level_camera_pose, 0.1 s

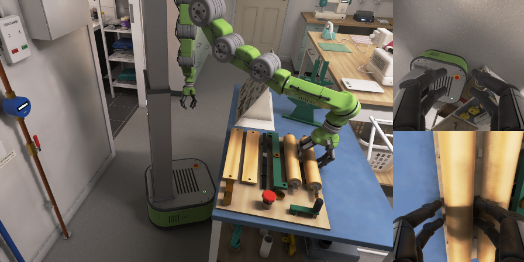R 467 670 803, -17 98 4, -96 -17 21, 55, tips 18 -35 146, 18 35 146, -18 35 146, -18 -35 146. L -30 970 1731, -1 98 -21, 91 10 40, 40, tips 18 28 147, 18 -27 147, -18 -27 147, -18 27 147. Base. Camera 1574, 2 56 83, 100 -3 0
R617668451483598504404483521055t500500500i500500500m500500500r500500500 L492742683499598479591510540040t500500500i500500500m500500500r500500500 B500500500

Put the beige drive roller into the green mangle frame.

R617668451483598504404483521052t500503500i500498500m500497500r500502500
